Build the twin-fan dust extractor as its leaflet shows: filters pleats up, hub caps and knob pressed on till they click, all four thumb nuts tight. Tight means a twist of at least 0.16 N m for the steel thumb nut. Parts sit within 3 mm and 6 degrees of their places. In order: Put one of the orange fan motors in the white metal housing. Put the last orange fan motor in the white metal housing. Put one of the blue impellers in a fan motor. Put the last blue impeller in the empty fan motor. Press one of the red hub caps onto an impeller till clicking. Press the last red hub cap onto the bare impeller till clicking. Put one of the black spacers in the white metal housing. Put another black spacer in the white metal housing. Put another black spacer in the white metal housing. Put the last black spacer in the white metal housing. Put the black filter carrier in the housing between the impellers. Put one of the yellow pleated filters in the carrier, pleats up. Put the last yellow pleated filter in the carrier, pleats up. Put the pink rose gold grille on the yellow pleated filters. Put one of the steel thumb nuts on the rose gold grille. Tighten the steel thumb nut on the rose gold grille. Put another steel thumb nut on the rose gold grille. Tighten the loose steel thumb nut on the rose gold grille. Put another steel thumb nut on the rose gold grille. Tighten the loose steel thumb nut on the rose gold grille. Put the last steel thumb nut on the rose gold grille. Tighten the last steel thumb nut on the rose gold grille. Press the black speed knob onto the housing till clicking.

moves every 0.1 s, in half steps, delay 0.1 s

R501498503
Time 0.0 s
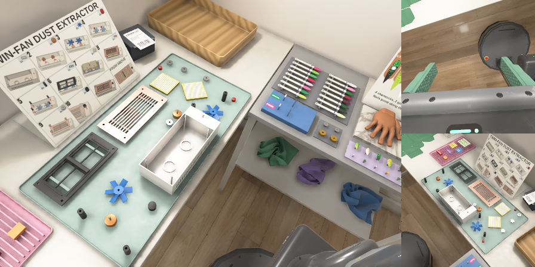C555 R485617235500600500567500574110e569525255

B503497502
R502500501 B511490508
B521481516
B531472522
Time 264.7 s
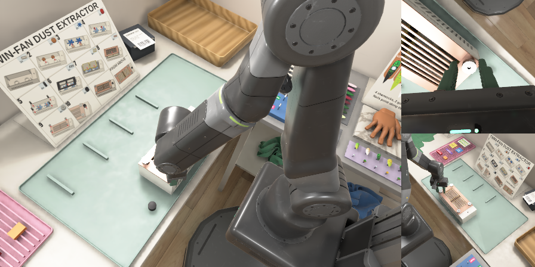C555 R504677335500600500532500405035e535533316

R501500498500392500500
R503498499500392500500
R502498501500390500500
R502500501500390500500
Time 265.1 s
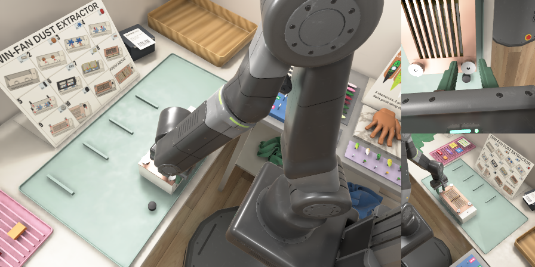C555 R504677335500600500591500458035e535533316

R502500501500392500500
R502500501501392498500
R502498501501392498500
R500498500500392500500
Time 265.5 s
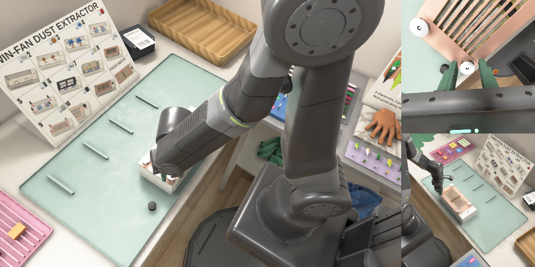C555 R504677335500600501592500538035e535533316

R500500500500390500500
R502500501500390500500
R502500501500392500500
R502498501501392498500
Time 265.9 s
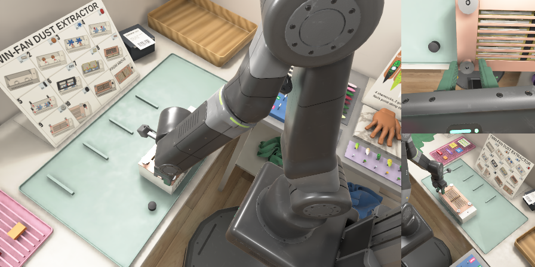C555 R504677335500600501534500594035e535533316

R502498501501392498500
R500500500500392500500
R500500500500390500500
R503500499500390500500
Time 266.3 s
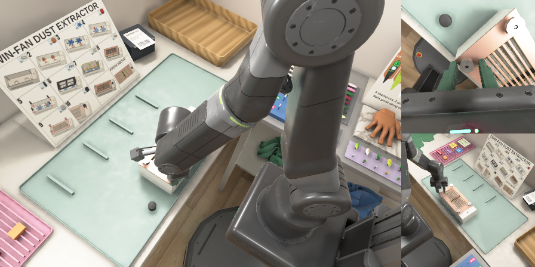C555 R504677335500600501455499589035e535533316

R503498499500392500500
R502498501500392500500
R502500501501392498500
R502500501501392498500
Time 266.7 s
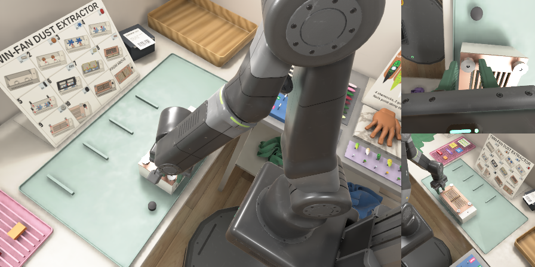C555 R504677335500600500404500528035e535533316

R500498500500390500500
R500498500500390500500
R502500501500392500500
R502500501500392500500
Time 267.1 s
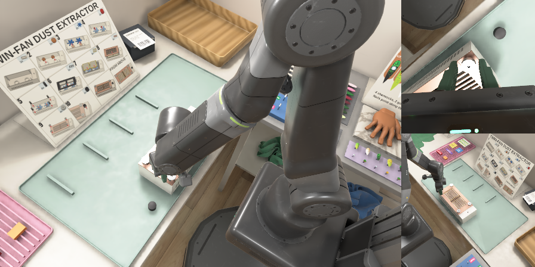C555 R504677335500600501414500448035e535533316

R502500501500398500500
R502498501500436500500
hold
hold
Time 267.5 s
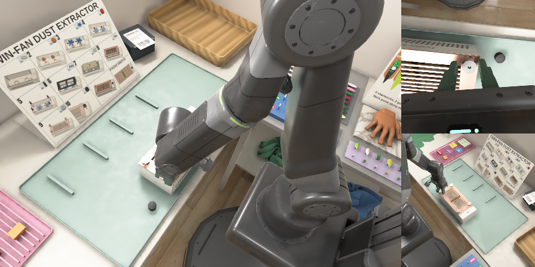C555 R504677335500600501466501406035e535533316

R501500498500500500474
hold
hold
hold
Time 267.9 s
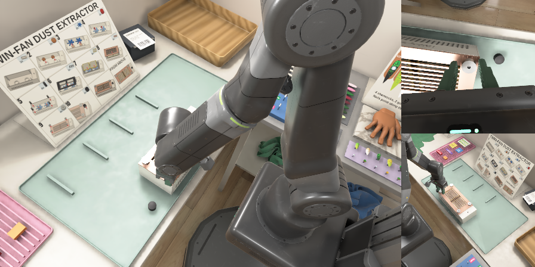C555 R504677335500600501468501405035e535533316

hold
hold
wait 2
R503498503500546500500
R503498503500592500500
